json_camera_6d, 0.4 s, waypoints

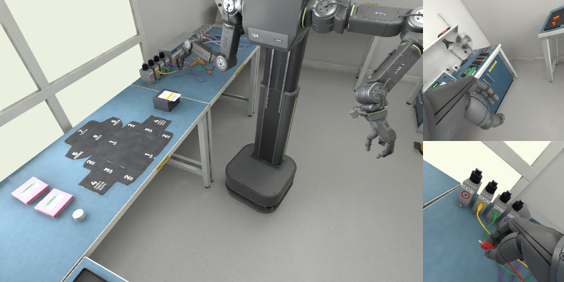R -209 -492 1706, -1 78 62, -78 -40 49, 7, tips 13 31 104, 20 49 105, 6 51 105, -9 36 47, -18 35 43. L 561 36 876, -3 77 64, -59 -53 61, 26, tips 13 -20 104, 20 -59 106, 5 -59 105, -8 -34 56, -18 -33 50. Base. Camera 1677, -4 -73 -68
{"right": {"position": [-0.209, -0.492, 1.706], "rotation": [-0.631, 0.477, -0.612, -0.776, -0.397, 0.490], "gripper": 0.007, "thumb": [0.013, 0.031, 0.104], "index": [0.020, 0.049, 0.105], "middle": [0.006, 0.051, 0.105], "ring": [-0.009, 0.036, 0.047], "little": [-0.018, 0.035, 0.043]}, "left": {"position": [0.561, 0.036, 0.876], "rotation": [-0.811, 0.357, -0.464, -0.585, -0.531, 0.613], "gripper": 0.026, "thumb": [0.013, -0.020, 0.104], "index": [0.020, -0.059, 0.106], "middle": [0.005, -0.059, 0.105], "ring": [-0.008, -0.034, 0.056], "little": [-0.018, -0.033, 0.050]}, "base": [0.000, 0.000, 0.000]}

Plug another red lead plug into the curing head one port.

{"right": {"position": [-0.272, -0.449, 1.663], "rotation": [-0.924, 0.220, -0.312, -0.380, -0.615, 0.690], "gripper": 0.000, "thumb": [0.015, 0.052, 0.096], "index": [0.018, 0.039, 0.100], "middle": [0.005, 0.041, 0.102], "ring": [-0.009, 0.036, 0.047], "little": [-0.018, 0.034, 0.043]}, "left": {"position": [0.561, 0.037, 0.876], "rotation": [-0.811, 0.357, -0.464, -0.585, -0.531, 0.613], "gripper": 0.026, "thumb": [0.013, -0.020, 0.104], "index": [0.020, -0.059, 0.106], "middle": [0.005, -0.059, 0.105], "ring": [-0.008, -0.034, 0.056], "little": [-0.018, -0.033, 0.050]}, "base": [0.000, 0.000, 0.000]}
